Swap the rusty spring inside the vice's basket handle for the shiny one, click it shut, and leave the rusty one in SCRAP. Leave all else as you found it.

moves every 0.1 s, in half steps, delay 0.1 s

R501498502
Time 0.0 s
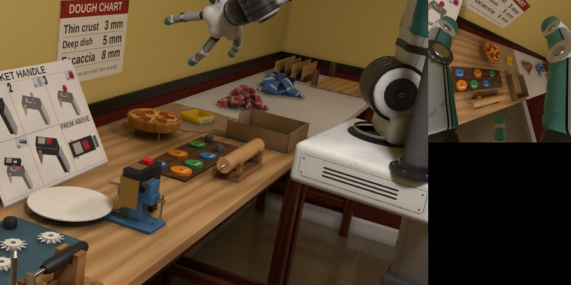C517 R501548638462537585592506538158t500410647i585472647m553573647r447573647l415472647e611471586

Ri502499499l498499499
Ri510497495l490497495
R504500501i519494489l481494489
Ri518494489l482494489
Ri516495489l484495489
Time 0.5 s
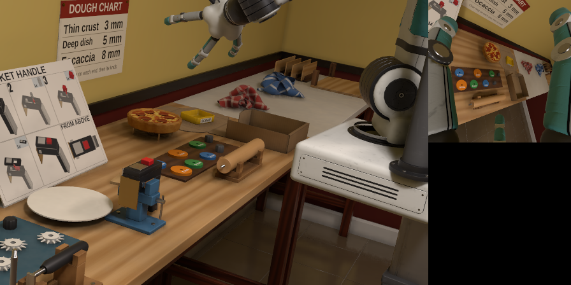C517 R501548638462537585592506538158t500410647i601467639m553573647r447573647l399467639e611471586

Ri512496491l488496491
Ri507498494l493498494
Ri504499496l496499496
hold
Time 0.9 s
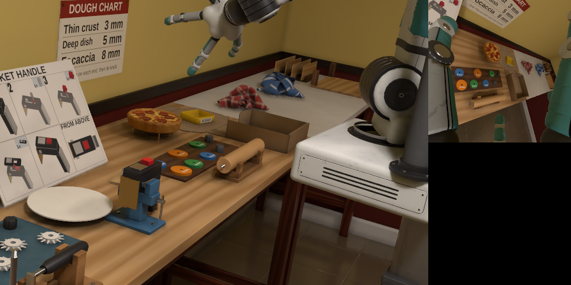C517 R501548638462537585592506538158t500410647i611464630m553573647r447573647l389464630e611471586

R501502502499504504500t500504500m498497500r502497500
R500508500495510509500t500507500m496494500r504494500
R499514498491518516500t500510500m494492500r506492500
R497520497487526521500t500510500m494492500r506492500
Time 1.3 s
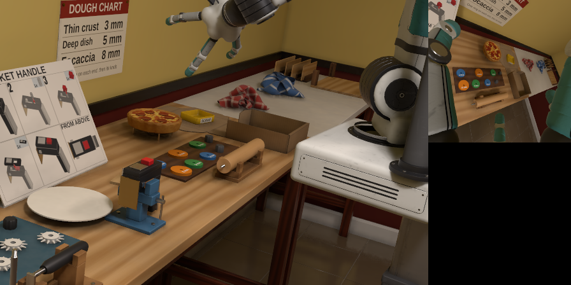C517 R501550638466537586594514531150t500417647i612464629m549567647r451567647l388464629e608471586

R497524495486530525500t500509500m494491500r506491500
R497526495488532526500t500507500m494491500r506491500
R497526495488532526500t500505500m494491500r506491500
R497526495487532528500t500505500m493491500r507491500
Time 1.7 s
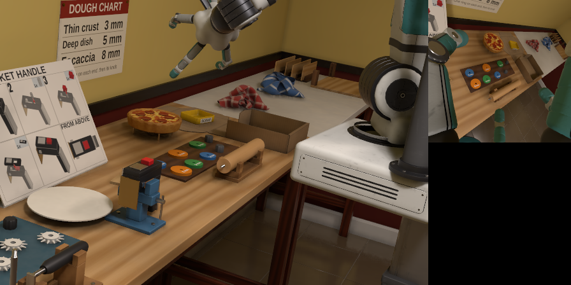C517 R500556636480541589594534506126t500427647i612464629m541556647r459556647l388464629e596471586

R500526494487532528500t500506500m493491500r507491500
R500526494487532528500t500507500m493491500r507491500
R498526493488532526500t500508500m493491500r507491500
R496526493488534526500t500508500m493491500r507491500
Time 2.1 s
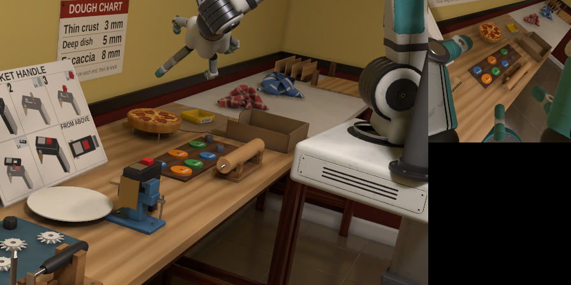C517 R500562634493546588583552480103t500435647i612464629m533546647r467546647l388464629e586472585

R497528491488534526500t500509500m493491500r507491500
R498526491488532526500t500509500m493490500r507490500
R498526491488532526500t500509500m493490500r507490500
R497526491490534526500t500509500m497495500r503495500
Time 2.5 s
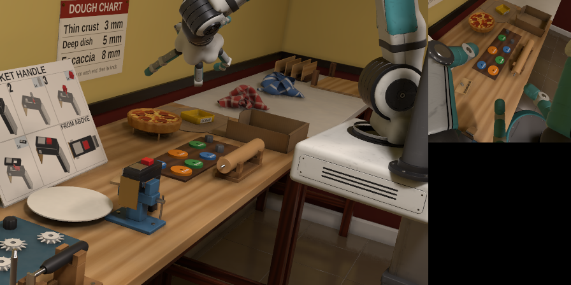C517 R499569632505554584563564455078t500446647i612464629m525535647r475535647l388464629e578474584

R497526489490534526500t500510500m497496500r503496500
R497526489490534526500t500511500
R497524489490534526500t500505499m499498499r501498499
R495522488491534524500t500509497i499500501m494492497r506492497l501500501
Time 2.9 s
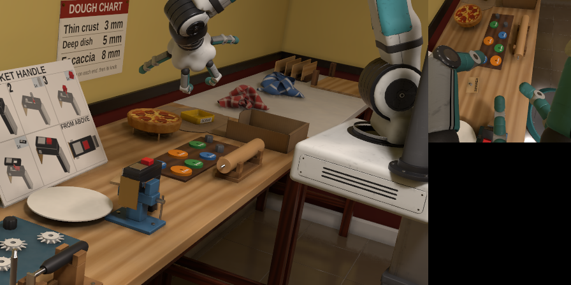C517 R498575629515562577535570437064t500458647i612464629m523531647r477531647l388464629e571476585

R496522486491534524500t500502500i501500500m500499500r500499500l499500500
R496522486492536525500t500502500m499499500r501499500
R494520486492536525500t500509498i497501503m496495498r504495498l503501503
R494520484491536522500t500502500i499500501m501502500r499502500l501500501
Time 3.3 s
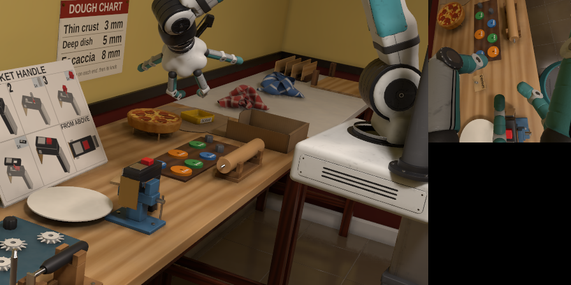C517 R497580625522570568503569428055t500462646i613464629m520528646r480528646l387464629e566478585

R494518484491536522500t500500501m502503501r498503501
R494518486493536523500
R493516483493536523500
R493516483492538520500
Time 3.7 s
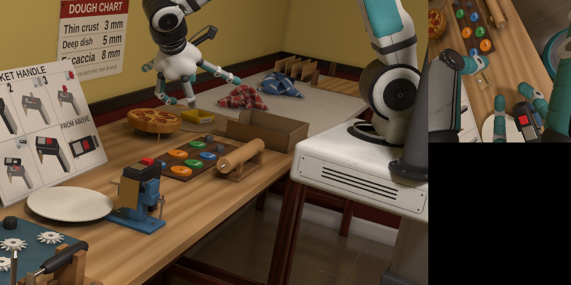C517 R495585621527578557471563428059t500462647i613463629m522530647r478530647l387463629e563479586

R493514483492538520500
R491514483494538521500
R491514481494538521500
R491514481492538520500
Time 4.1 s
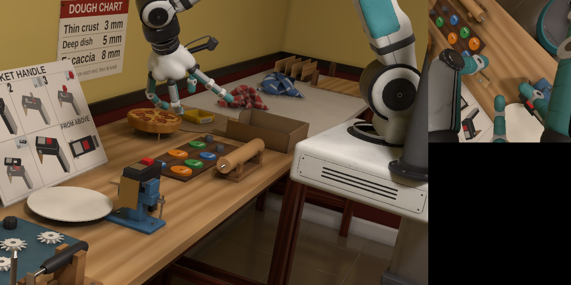C517 R492589617529585544442552438060t500462647i613463629m522531647r478531647l387463629e560481587

R489514482492538520500
R489516482492538519500
R489516482492538519500
R489516482494538519500
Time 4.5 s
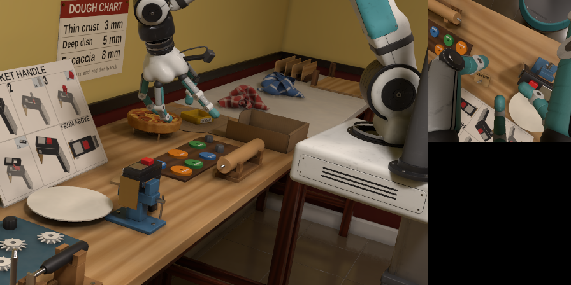C517 R489592613528590532422541453060t500462647i613463629m522531647r478531647l387463629e559481588

R489518480494538519500
R489520480492538519500
R489522482492540519500
R488522484492540519500
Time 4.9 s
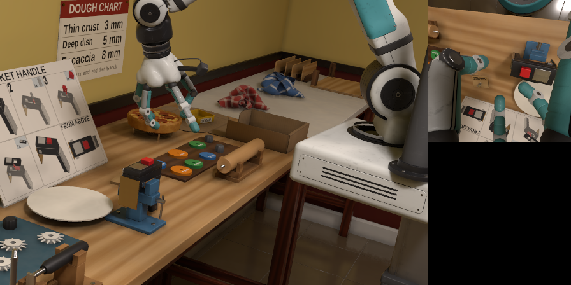C517 R486597608523595520406527478060t500462647i613463629m522531647r478531647l387463629e558482589

R488522484492540519500
R488524484492538519500
R488526484495538517500
R488526484495540517500
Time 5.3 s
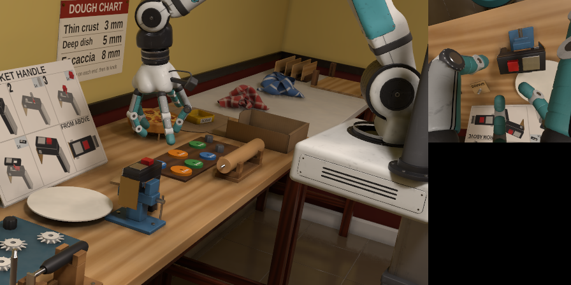C517 R482604603513599509401512510060t500462647i613463629m522531647r478531647l387463629e557482590

R488526484493540517500
R490528484493538517500
R493524488493532515500
R494518492495524511500
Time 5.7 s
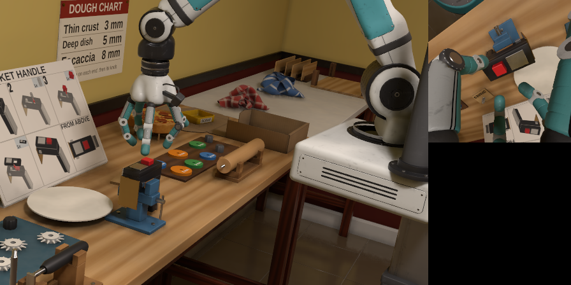C517 R479610599503600502407502538060t500462647i613463629m522531647r478531647l387463629e556483591

R499510496496514505500
hold
R502498501
hold
hold
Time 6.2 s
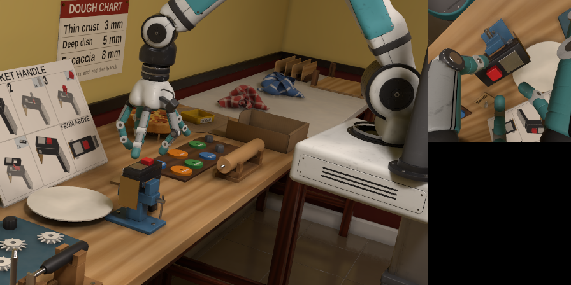C517 R478612599501600500410501543060t500462647i613463629m522531647r478531647l387463629e556483591

hold
hold
R506496502
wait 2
R502500501
R498518501
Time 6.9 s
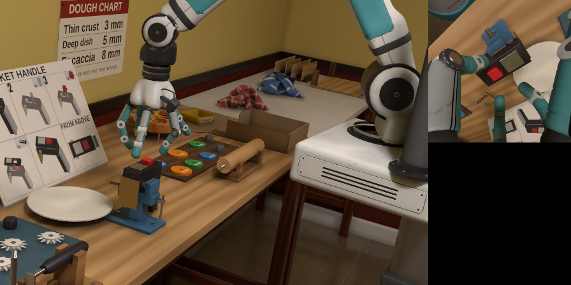C517 R478611599501600500410501543060t500462647i613463629m522531647r478531647l387463629e556483591

R495536503
R495544503
R498542501499498502500
R500532500
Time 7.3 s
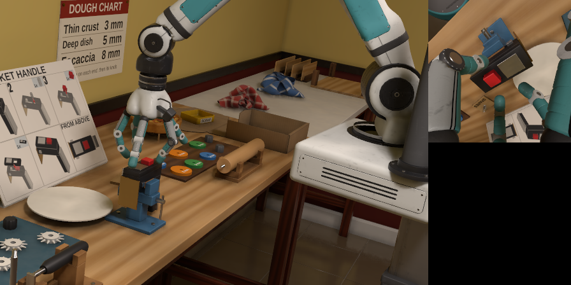C517 R477618599501600500410501543060t500462647i613463629m522531647r478531647l387463629e551486591

R504520501
R504510501
hold
hold
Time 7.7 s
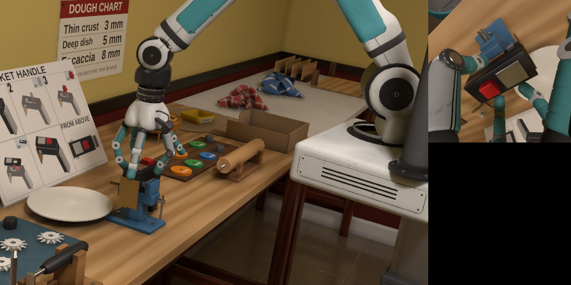C517 R477624599500600500409500542060t500462647i613463629m522531647r478531647l387463629e548488592

Rt500502500m499498500r501498500
Rt500505500m497496500r503496500
Rt500505500
Rt500505500m497496500r503496500
Rt500505500m497496500r503496500
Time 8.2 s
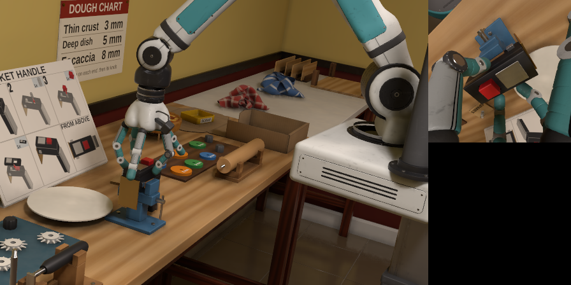C517 R477624599500600500409500542050t500468647i613463629m520527647r480527647l387463629e548488592

Rt500505500m497496500r503496500
Rt500501500m497496500r503496500
Rt500506498m497496498r503496498
Rt500519491i497501502m491487493r509487493l503501502
Rt500530483i495502505m485479486r515479486l505502505
Rt500532480i494502505m484476484r516477484l506502505
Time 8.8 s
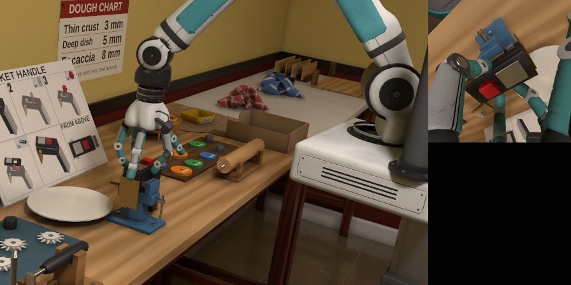C517 R477624599500600500409500542042t500471647i611464631m516524646r484524646l389464631e548488592

Ri494502505r515476485l506502505
Ri494502505l506502505
Ri494502505r513476485l506502505
Ri494502504m487476485l506502504
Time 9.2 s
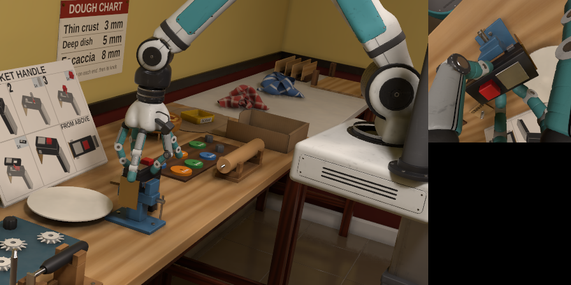C517 R477624599500600500409500542040t500472646i604466636m515524646r485523646l396466636e548488592

hold
hold
R502494501i495502503l505502503
Rt500531481i494502504r512475486l506502504
Ri494502504m488475486l506502504
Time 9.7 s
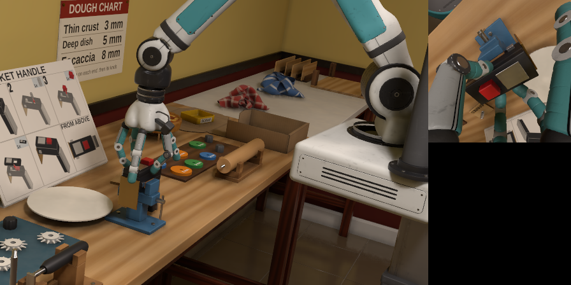C517 R477624599500600500409500542040t500472646i597469641m515524646r485523646l403469641e548488592

hold
hold
R502486501m488475485r512475485l500500499
R502476501i501500499
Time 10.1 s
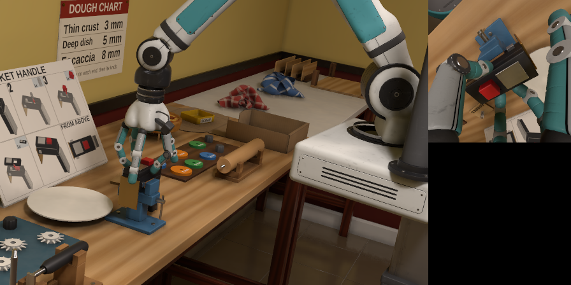C517 R477624599500600500409500542040t500472646i593470644m515523646r485523646l407470644e548488592

R502470501l500500499
R504474501i500500499m489474485l503501501
R504466501i498500501r511474485
R504460501
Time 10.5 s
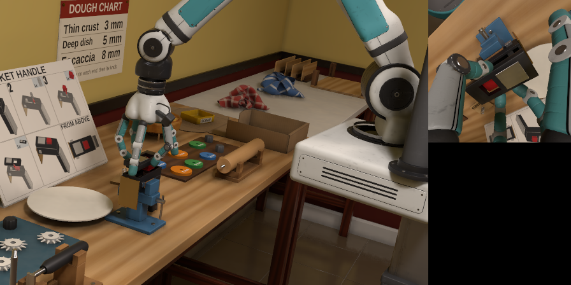C517 R476618599500600500409500542040t500472646i593470644m515523646r485523646l409471644e552485591

R504472501i497501501
hold
hold
hold
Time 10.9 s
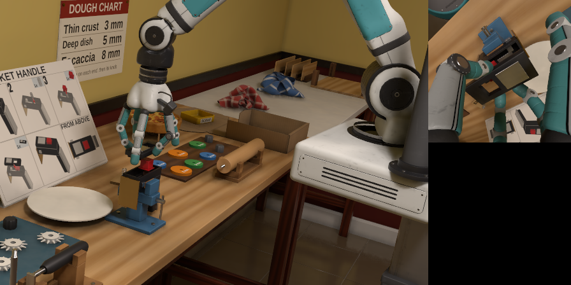C517 R477613599500600500409500542040t500472646i589471645m515523646r485523646l410471645e554484591

hold
hold
R504498499
R504500499m490474485r510474485
hold
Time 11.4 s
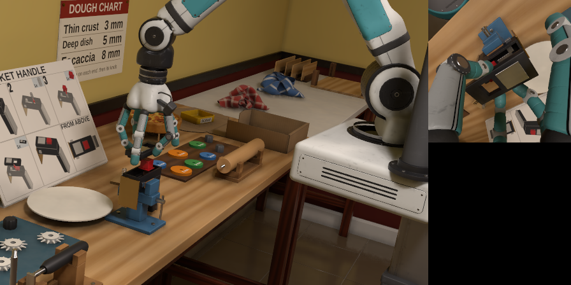C517 R477614599500600500409500542040t500472646i589471645m515523646r485523646l410471645e554484591

hold
hold
R519492520t500527484m493476488r507477488
R538486541t500524487m495479490r505479490
R556486563t500522488m496480491r504480491
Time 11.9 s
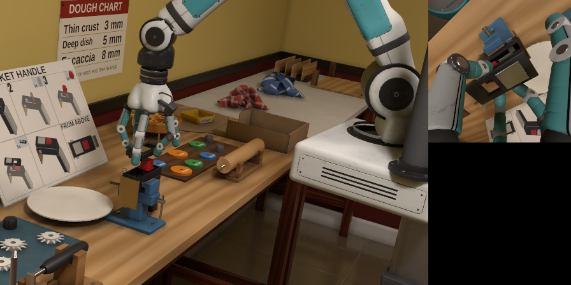C517 R478613601500600500409500542040t500472646i589471645m516523646r484523646l410471645e555484592

R569494577502498501500t500521489m497482492r503482492
R571510582t500520490m498483493r502483493
R567528581500498500500t500520491r502484494
R564546578501498498500t500519491m498484494r501484494
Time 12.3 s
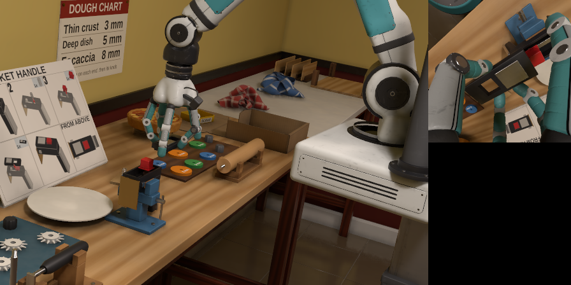C517 R491613616499600500409499541041t500470646i589471645m517522646r484522646l410471645e563480597

R562560571501496498500m498485494r501485494
R554576556t500519491m499485494
R544590541r501486495
R530600524502502501500m499486495
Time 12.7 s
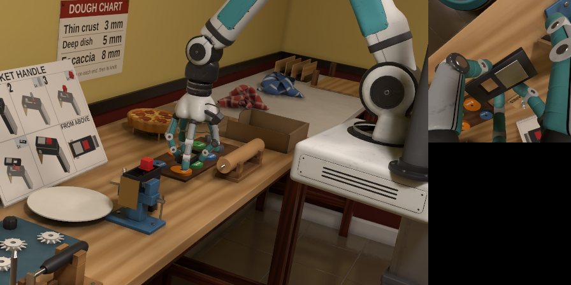C517 R504626632500600499408500539041t500470647i589471645m517522646r483522646l410471645e560483605

R519600512502506501500t500519492
R511582505
R506560502
R502538499
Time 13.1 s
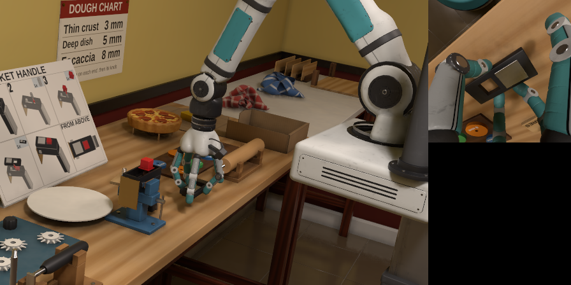C517 R508649635500600500409500542041t500469647i589471645m517522646r483522646l410471645e547495615

R502524499
R502510501
R502502501500502500500t500515494m500490497r500490497
Rt500505498m500496499r500496499
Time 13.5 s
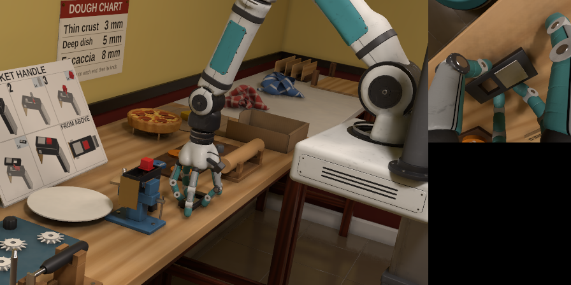C517 R508654635500600500409500542041t500469647i589471645m517522646r483522646l410471645e544498616

R502498501t500499500m500501500r499500500
hold
Rm501501500r499501500
Rt500500499
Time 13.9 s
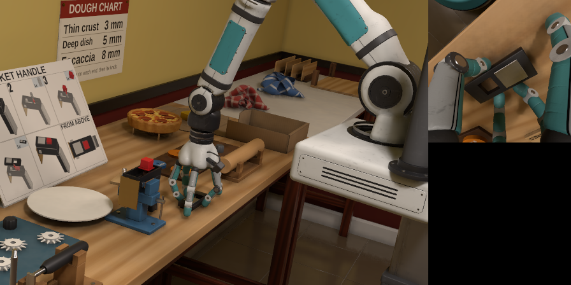C517 R508654635500600500409500543044t500467647i589471645m517523646r483523646l410471645e544498616

Rt500497500m503502500r498502500
Rt500493500i508497496m506506500r495506500l492497496
Rt500493500i515495491m505507500r495507500l487496493
Rt500497499i516495491l487496492
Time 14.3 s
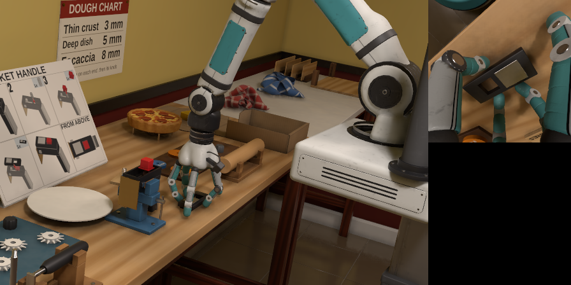C517 R508654635500600500410500543056t500461647i596469642m521528646r479528646l404469642e544498616

Ri515495489l487496491
Ri510497492r500501500l489496491
Rt500501500i505498495
Ri506498494l494498495
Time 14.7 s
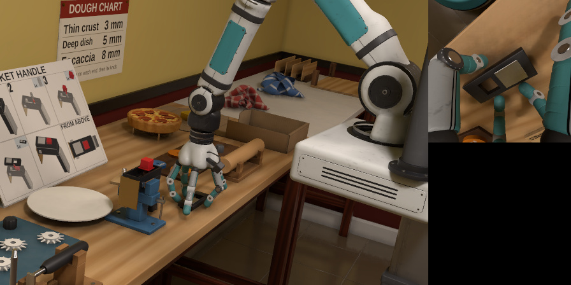C517 R508654635500600500410500543060t500461646i608465634m523531646r478530646l391465632e544498616

hold
hold
R502478501i504499496
R502454501t500501500m499499500r501499500
R502426499500496500500t500505500m497496500r503496500
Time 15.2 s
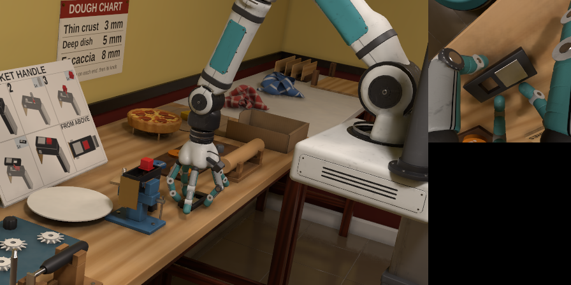C517 R508651635500600500410500543060t500462646i609465632m523531646r478531646l387463629e547495614

R499406498500494500500m495493500
R488396490t500504500m497496500r503496500
R477400480t500504500m497496500r503496500
R461414463t500504500m498497500r503496500
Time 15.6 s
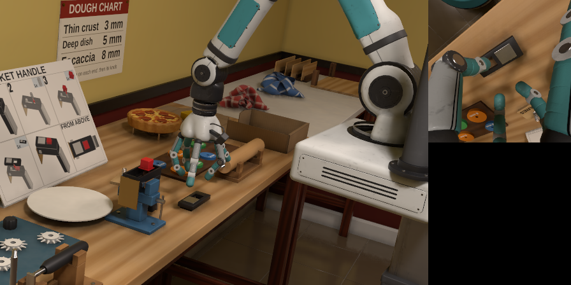C517 R506631634500600500408500540049t500467646i609465633m519526646r481526646l387463629e560483606

R447428446t500501500m499499500r501499500
R441442432500502500500t500506498i502499498m496495498r503495498l503501503
R442454424t500502500i504499496m499499500r501499500l500499500
R438466421498502501500t500505498i503499497m497496498r503496498l501500501
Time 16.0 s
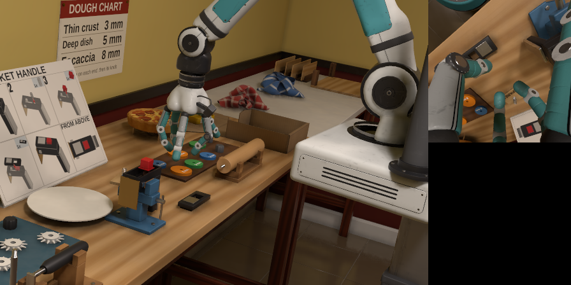C517 R494616621500600501409500541040t500472646i609465633m516522646r483523646l388464630e562480597

R440476423498502501500t500498501i504499496m501501501r499501501l499500499
R452492437t500499501i502499498r499501501
R465502456
R484504478l498499498
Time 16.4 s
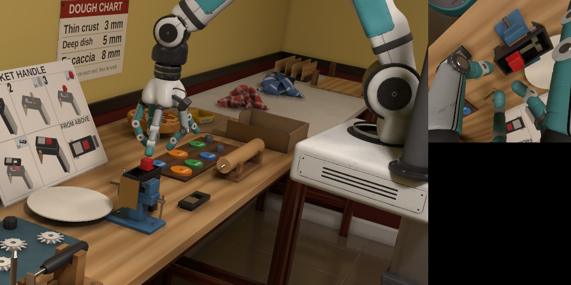C517 R483612606500600500409500542039t500472646i609465633m516522646r484522646l389464631e558482593

R497500495500502500500i504499496
hold
Rl499500499
R502502501
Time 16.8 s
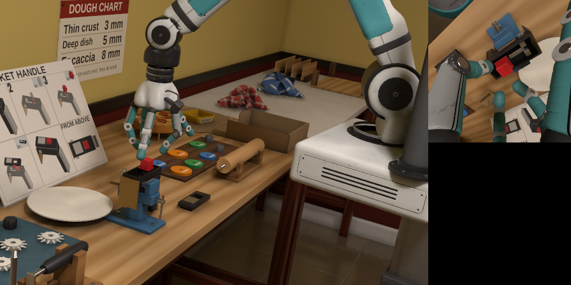C517 R480613604501600501410500543040t500472647i609465633m517523646r483523647l387463629e556483592

R497520497
R489538495499498502500
R493540496
R500530500
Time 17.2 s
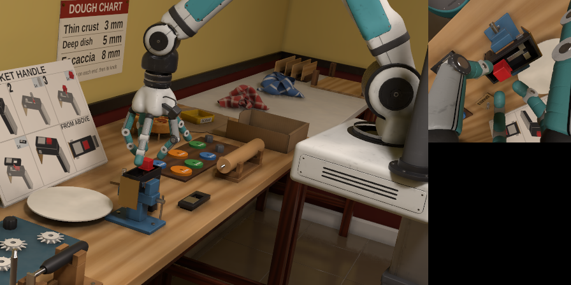C517 R479619603500600500409500542040t500472647i609465633m517523646r483523647l387463629e551486593

R504514501
hold
hold
Rt500502500m499499500r501499500
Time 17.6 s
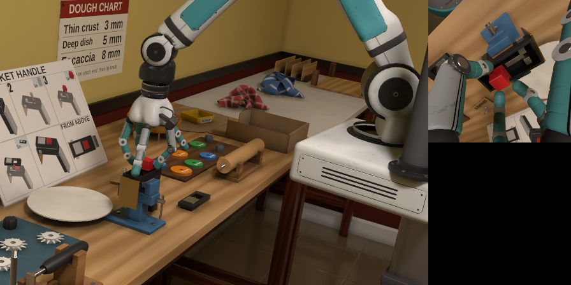C517 R479622603500600500409500542040t500472647i609465633m517523646r483523647l387463629e550487593

Rt500505500m497496500r503496500
hold
Rt500505500m497496500r503496500
Rt500505500m497496500r503496500
